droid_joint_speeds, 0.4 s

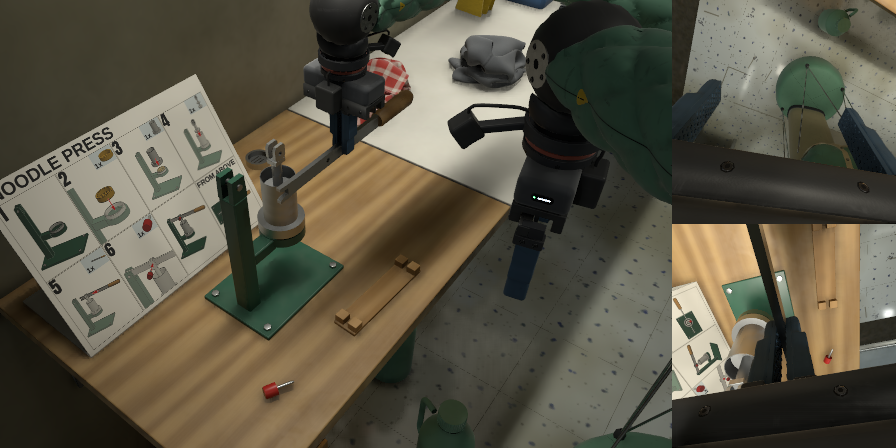R joints 100 18 -86 94 -80 96 -1, 750 99 277, 0 0 -100, -98 22 0, 7. L joints -3 122 29 137 129 -82 54, 445 312 377, 0 0 -100, 0 -100 0, 110. Torso joints 605. Base. Camera 433 799 821, 31 -66 -68, -91 -42 0

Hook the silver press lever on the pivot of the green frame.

[0.09, -0.11, 0.06, -0.45, 0.04, 0.14, -0.35, 1.00, 0.00, 0.00, 0.00, 0.00, 0.00, 0.00, 0.00, 0.00, 0.000, 0.000, 0.000, 0.000]
